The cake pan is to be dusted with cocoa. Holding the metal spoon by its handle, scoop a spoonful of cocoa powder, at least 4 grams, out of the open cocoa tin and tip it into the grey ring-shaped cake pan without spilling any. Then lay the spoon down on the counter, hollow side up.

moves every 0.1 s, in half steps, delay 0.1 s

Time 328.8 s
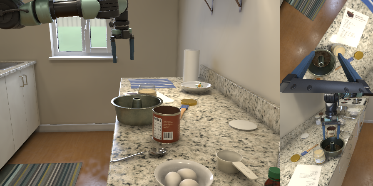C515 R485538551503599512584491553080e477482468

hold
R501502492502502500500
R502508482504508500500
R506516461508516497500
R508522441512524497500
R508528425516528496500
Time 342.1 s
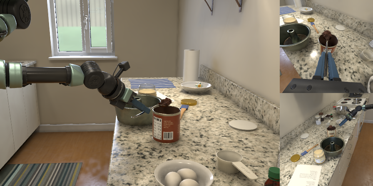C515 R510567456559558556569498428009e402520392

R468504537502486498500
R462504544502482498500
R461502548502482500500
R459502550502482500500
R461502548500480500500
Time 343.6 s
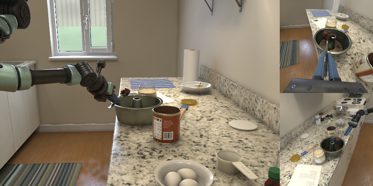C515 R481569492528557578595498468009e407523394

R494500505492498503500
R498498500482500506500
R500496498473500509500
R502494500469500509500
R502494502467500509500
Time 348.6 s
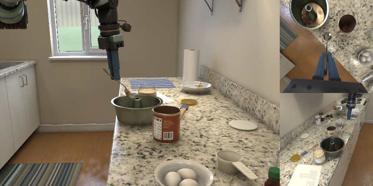C515 R485543461511599508569498428009e434472394

R527548427520520476500
R529556433519520474500
R530562439519520472500
R531568449517520472500
R534574456515520472500
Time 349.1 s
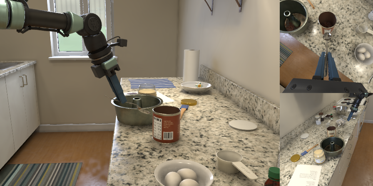C515 R493559440540589523552498415009e402495386

R533580467515520470500
R532584475513520471500
R528586483511520471500
R525586491511520473500
R522578496508514479500
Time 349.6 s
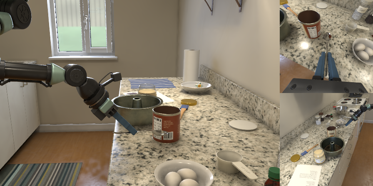C515 R502582432567571523535498406009e388523395

R518566496505508487500
R512550497501504494500
R506536497
R502522500
R500514500
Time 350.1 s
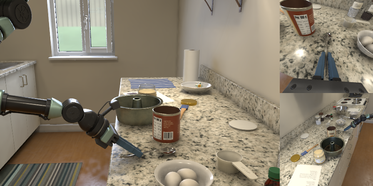C515 R505595431574563521529498404009e388532401

R500508500
hold
hold
R500502500500500500525
hold
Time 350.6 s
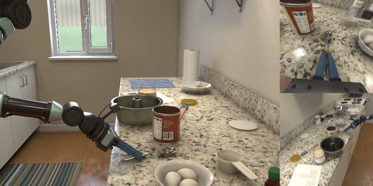C515 R505597431574563521529498404009e389532401

R500500502
hold
hold
hold
R500494500
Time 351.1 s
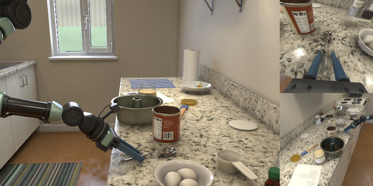C515 R505597431574563521530498404034e389532401

R496480498
R487462493
R477442490
R471430489502500500540
R467428489500500500540
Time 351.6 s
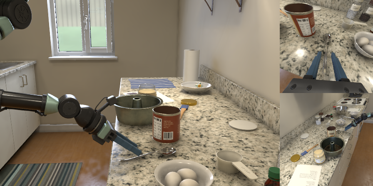C515 R502589430574563521529498404034e385528399

R465430489500500502540
R465430487500500500540
R467442489500498500540
R475458492502498500540
R487476495502500500526e489466493
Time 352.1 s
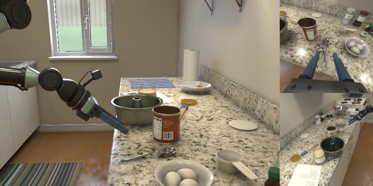C515 R492569427574564522530498405061e373511395

hold
hold
R500500500
hold
hold
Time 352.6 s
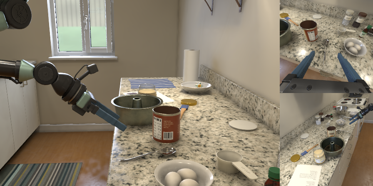C515 R491567427574564522530499404080e373509395

hold
hold
hold
hold
hold
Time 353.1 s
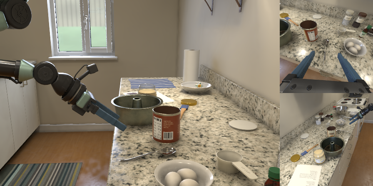C515 R491567427574564522530499404080e373509395

done
